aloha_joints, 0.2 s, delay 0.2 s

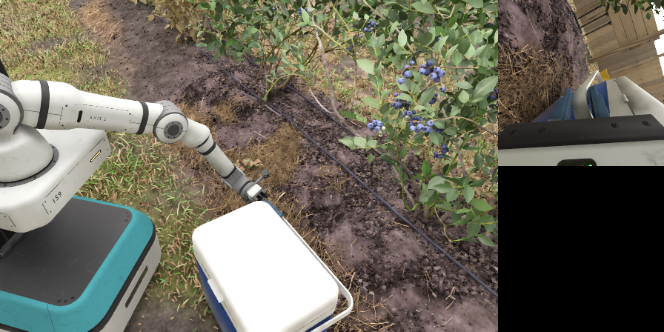R joints -46 110 42 -98 77 82, 642 298 228, 85 -51 -14, -6 -35 93, 28. Torso joints 171. Camera 741 -484 1119, -19 74 -65, 97 25 0
[-0.809, 1.918, 0.742, -1.702, 1.344, 1.424, 0.26, 0.171]

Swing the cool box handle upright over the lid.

[-0.820, 1.891, 0.683, -1.604, 1.499, 1.329, 0.25, 0.171]
